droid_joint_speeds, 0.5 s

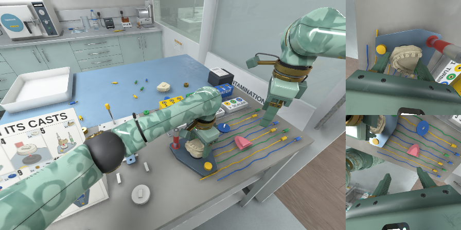R joints 122 52 -109 104 140 -107 22, 461 -272 228, -1 0 -100, 87 -49 0, 70. L joints 70 -11 -67 64 100 -127 -130, 467 -95 63, -2 0 -100, 87 49 -1, 70. Torso joints 372. Base. Head 0 42. Camera 138 0 516, 74 0 -67, 0 -100 0

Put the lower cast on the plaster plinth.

[0.00, 0.00, 0.00, 0.00, 0.00, 0.00, 0.00, 0.36, -0.02, 0.00, 0.00, -0.01, -0.03, 0.03, -0.02, 0.46, 0.000, 0.000, 0.000, 0.000, 0.00, 0.00]
